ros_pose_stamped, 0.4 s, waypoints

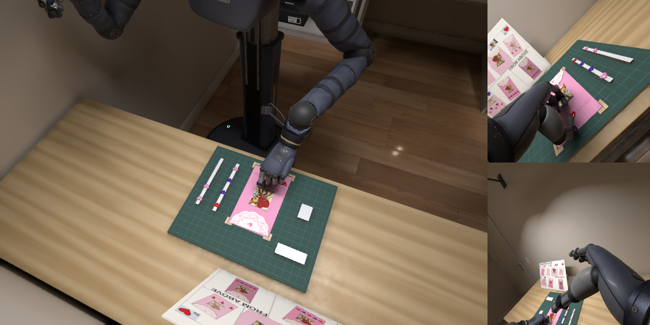R 450 -72 487, -9 93 -35, 94 20 28, 96, tips 15 -12 123, 21 106 124, 4 106 125, -13 107 122, -28 104 102. L 368 361 20, 9 -1 -100, -100 2 -9, 13, tips 18 -28 106, 17 -67 108, 7 -44 70, -10 -41 62, -22 -40 55. Camera 759 584 813, -42 -34 -84, -58 81 -4
right_pose: {position: {x: 0.4496, y: -0.0720, z: 0.4871}, orientation: {x: -0.452, y: -0.684, z: -0.444, w: 0.360}}
right_gripper: {position: 0.0960}
right_thumb: {thumb_x: 0.0149, thumb_y: -0.0120, thumb_z: 0.1231}
right_index: {index_x: 0.0211, index_y: 0.1056, index_z: 0.1242}
right_middle: {middle_x: 0.0039, middle_y: 0.1063, middle_z: 0.1253}
right_ring: {ring_x: -0.0125, ring_y: 0.1067, ring_z: 0.1216}
right_little: {little_x: -0.0282, little_y: 0.1043, little_z: 0.1022}
left_pose: {position: {x: 0.3676, y: 0.3608, z: 0.0201}, orientation: {x: -0.700, y: 0.713, z: -0.033, w: 0.029}}
left_gripper: {position: 0.0130}
left_thumb: {thumb_x: 0.0178, thumb_y: -0.0278, thumb_z: 0.1062}
left_index: {index_x: 0.0171, index_y: -0.0674, index_z: 0.1080}
left_middle: {middle_x: 0.0066, middle_y: -0.0442, middle_z: 0.0704}
left_ring: {ring_x: -0.0102, ring_y: -0.0408, ring_z: 0.0623}
left_little: {little_x: -0.0218, little_y: -0.0397, little_z: 0.0552}

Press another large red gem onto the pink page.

right_pose: {position: {x: 0.4497, y: -0.0720, z: 0.4871}, orientation: {x: -0.452, y: -0.684, z: -0.444, w: 0.360}}
left_pose: {position: {x: 0.3791, y: 0.3629, z: 0.0121}, orientation: {x: -0.698, y: 0.711, z: -0.059, w: 0.059}}
left_gripper: {position: 0.0110}
left_thumb: {thumb_x: 0.0177, thumb_y: -0.0288, thumb_z: 0.1061}
left_index: {index_x: 0.0171, index_y: -0.0654, index_z: 0.1080}
left_middle: {middle_x: 0.0066, middle_y: -0.0432, middle_z: 0.0743}
left_ring: {ring_x: -0.0102, ring_y: -0.0410, ring_z: 0.0653}
left_little: {little_x: -0.0208, little_y: -0.0391, little_z: 0.0578}
